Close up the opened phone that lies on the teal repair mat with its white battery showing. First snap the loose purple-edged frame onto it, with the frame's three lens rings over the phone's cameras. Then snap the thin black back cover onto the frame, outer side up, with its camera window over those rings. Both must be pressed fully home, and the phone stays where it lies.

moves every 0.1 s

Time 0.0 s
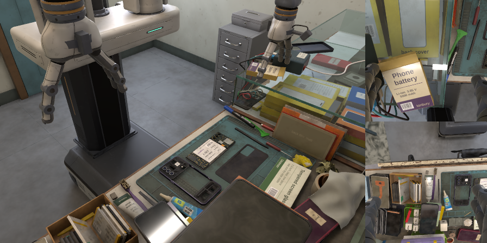C538 R458570360500600501569499573126t500425646i512574647m488574647e448516381 L573596448500600500432500427126t500575645i512426647m488426647e553538464

R500499501t500501500i500499500m500499500 L500499501
R504502502t500509500i500491500m500491500
R511507503t500512500i500488500m500488500
R520513504t500511500i500489500m500489500
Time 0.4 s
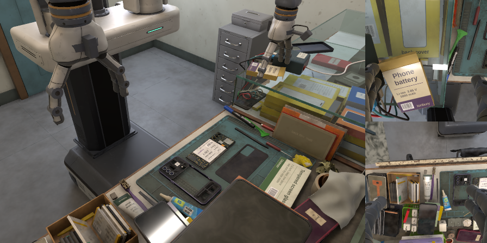C538 R460572360500600501569499573115t500433646i512565647m488565647e450517382 L573596448500600500432500427126t500575645i512426647m488426647e554538464

R529519506t500508499i500490499m500490499
R536524507t500506500i500489500m500489500
R540527508499501500500t500506500i500490500m500490500
R541530507t500506500i500495500m500495500
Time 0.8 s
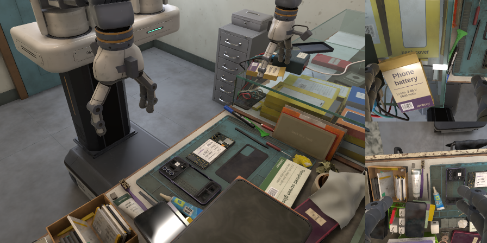C538 R476584363499600501569500572091t500443646i512551647m488551647e462526384 L573596448500600500432500427126t500575645i512426647m488426647e554538464

R540532507t500507500i500497500m500497500
R538534507t500507501i500492500m500492500
R535537507t500499500i500499500m500499500
R531540507t500502500i500497500m500497500
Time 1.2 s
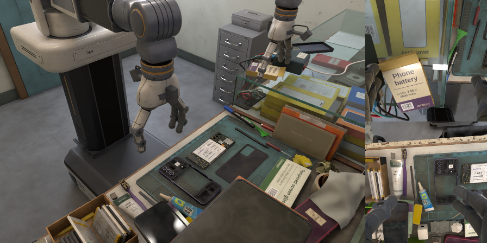C538 R490597366499600500569500572081t500449646i512547647m488547647e476538385 L573596448500600500432500427126t500575645i512426647m488426647e554538464

R528542506500501499500t500501499i500503500m500503500
R524541505
R521539504
R516531503
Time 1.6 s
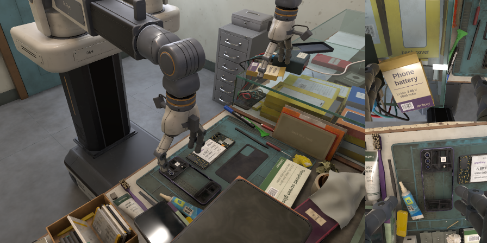C538 R501615368499600501570500571082t500450645i512549647m488549647e485553386 L573596448500600500432500427126t500575645i512426647m488426647e554538464

R511522503
R506512502
R502504501
hold
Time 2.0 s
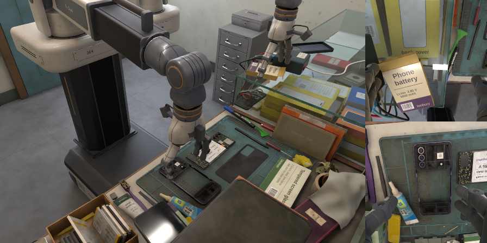C538 R505622368500600501570500571082t500450645i512549647m488549647e488558387 L573597448500600500432500427126t500575645i512426647m488426647e554538464

hold
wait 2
R499497501
hold
hold
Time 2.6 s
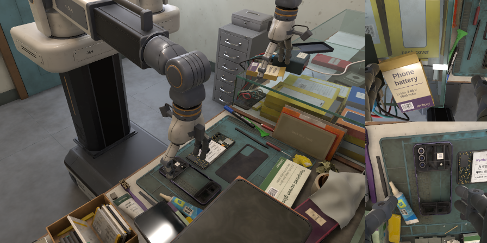C538 R504621368500600501570500571082t500450645i512549647m488549647e488558387 L573596448500600500432500427126t500575645i512426647m488426647e554538464

R499500501
R500507503
R502516505499499500500
R504524507500498499500
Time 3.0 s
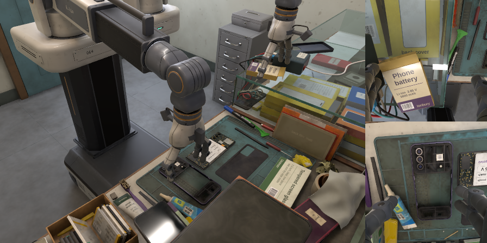C538 R505626369500600500569500572082t500450645i512549647m488549647e488561388 L573596448500600500432500427126t500575645i512426647m488426647e554538464

R504526507500498499500
R502522505
R500515502
R499510500
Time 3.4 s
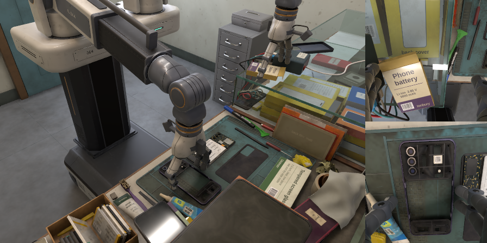C538 R506635371501600500569499573082t500450645i512549647m488549647e489569389 L573596448500600500432500427126t500575645i512426647m488426647e554538464

R499506500
R498503500
R497501499
R497500498
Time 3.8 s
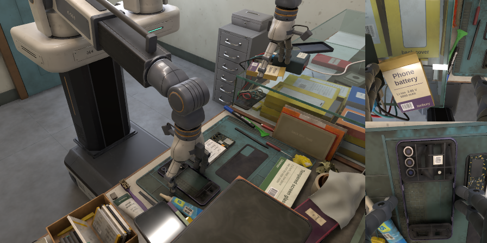C538 R505637370501600500569499573083t500450645i512550647m488550647e488571389 L573596448500600500432500427126t500575645i512426647m488426647e554538464

R497500498
R499501499
R500503501
R500504501
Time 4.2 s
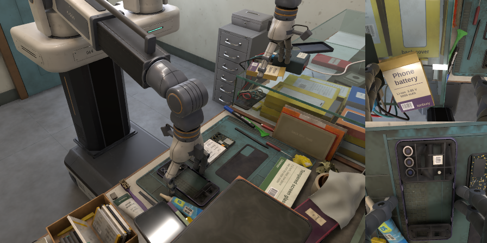C538 R505637370501600501569499573083t500450645i512550646m488549647e488571388 L573596448500600500432500427126t500575645i512426647m488426647e554538464

Ri500499500
Ri500499500
hold
R500503501t500504500i500495500m500496500
Rt500505500i500494500m500495500
Rm500495500
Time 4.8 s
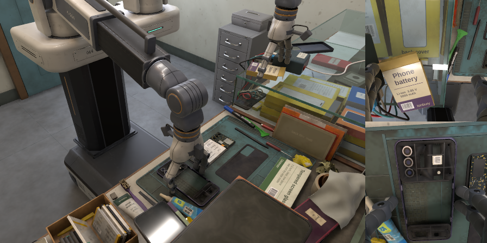C538 R505637370501600501569498573082t500450645i512550646m488549646e488571388 L573596448500600500432500427126t500575645i512426647m488426647e554538464

Ri500494500m500494500
Ri500494500
Ri500494501
Rt500499501i500494501m500494501
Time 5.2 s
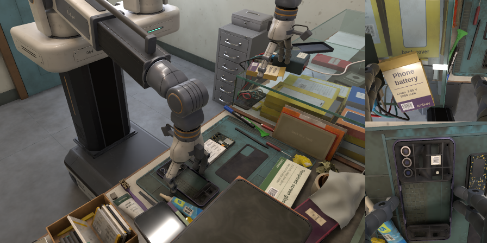C538 R505637370501600501569499573078t500452645i512547646m488547646e488572388 L573596448500600500432500427126t500575645i512426647m488426647e554538464

Ri500494501
Rm500494500
Rt500499500m500495500
Ri500495500m500495500
Rm500500501
Rt500503500i500498500m500498500
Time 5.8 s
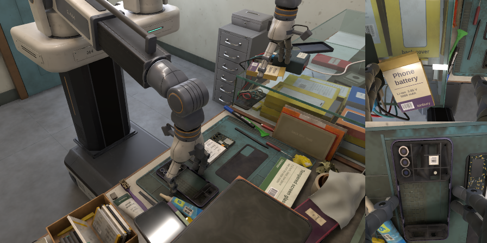C538 R505637370501600501569499573076t500451646i512545646m488543646e488571388 L573596448500600500432500427126t500575645i512426647m488426647e554538464

Rt500507500i500495500m500495500
Rt500511500i500492500m500491500
Rm500490500
R499502500t500510499i500491500m500489499
R499499500t500510499i500490500 L499499500
R499495500m500489499
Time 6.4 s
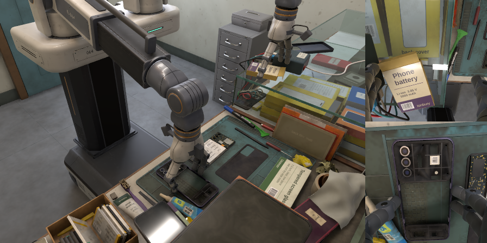C538 R505637370501600501569499573072t500454645i512543646m488543646e488571388 L573597448500600500432500427126t500575645i512426647m488426647e554538464

R499491500
R500488502
R502486505500503500500
R505484508500507500500
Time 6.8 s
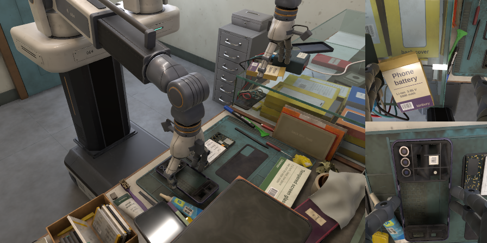C538 R505633371501600501570499572071t500453645i512542646m488542646e488568389 L573596448500600500432500427126t500575645i512426647m488426647e553538464

R507485511500511500500
R508489512500513500500
R508493513500514500500
R508495513500516500500
